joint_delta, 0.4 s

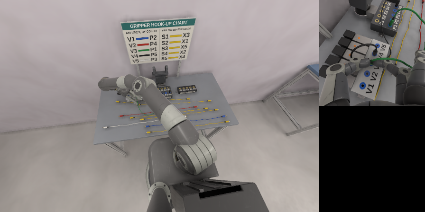R joints -21 87 46 47 133 -114 84, 680 265 919, 18 -66 -73, -95 -30 4, 6, tips 0 -16 157, 30 118 162, 0 13 159, -30 116 164. Torso joints 907. Base. Camera 6 146 1760, 51 -8 -86, -15 -99 0

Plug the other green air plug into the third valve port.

R495515498484494508491494t500515490i500488508m500474483r500492505 B500500500
